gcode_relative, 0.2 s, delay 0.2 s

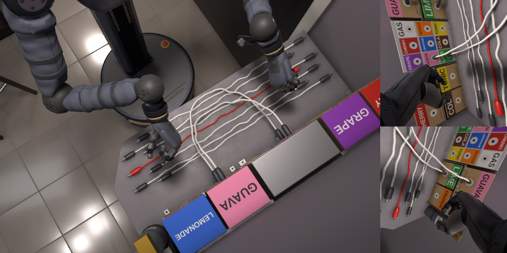R 505 -238 181, 26 -79 -56, 80 50 -33, 15, tips 15 26 124, 15 67 125, 7 43 74, -10 40 66, -21 39 59. L 589 240 147, 53 55 -64, -64 76 12, 14, tips 15 -26 124, 15 -68 125, 7 -44 74, -10 -40 66, -22 -39 60. Camera 637 -229 1117, -15 13 -98, 64 76 0

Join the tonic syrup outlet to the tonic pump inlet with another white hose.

T1 G91 G1 X-1.1 Y-15.5 Z-11.9 A2.5 B-3.3 C-6.7 S14.9
T2 G91 G1 X-1.8 Y12.9 Z-5.5 A-1.8 B-0.8 C7.5 S14.5
